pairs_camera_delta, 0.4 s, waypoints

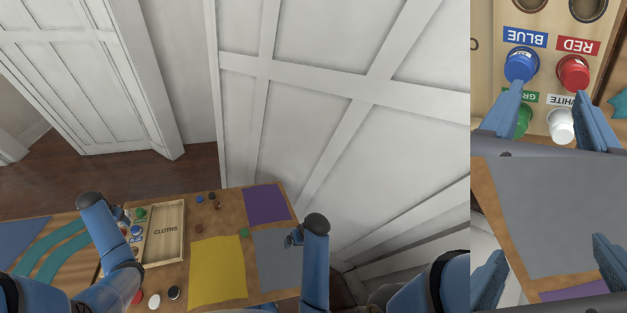R 276 387 686, 0 71 71, -100 3 -3, 94. L -543 324 743, 0 71 71, -99 11 -12, 56. Base. Camera 875, 0 -71 -70

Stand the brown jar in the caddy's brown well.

R: position x=+0 y=+0 z=+0 | L: position x=+137 y=-35 z=+34 rotation rx=+0.0 ry=+0.2 rz=-0.2 grip=+3 | base forward=+0 left=+0 turn_left=+0.0
